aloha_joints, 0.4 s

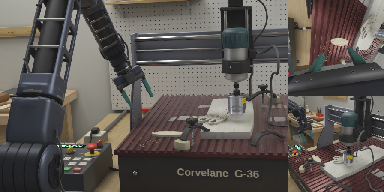R joints -88 31 4 94 -34 57 -6, 227 680 140, 44 5 -90, 79 45 41, 76. Camera 649 -1023 527, -23 95 -21, 97 22 -6
[-1.529, 0.538, 0.077, 1.648, -0.596, 1.001, -0.112, 0.69]

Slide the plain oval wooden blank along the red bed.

[-1.696, 0.599, -0.181, 1.657, -0.603, 0.944, 0.867, 0.69]
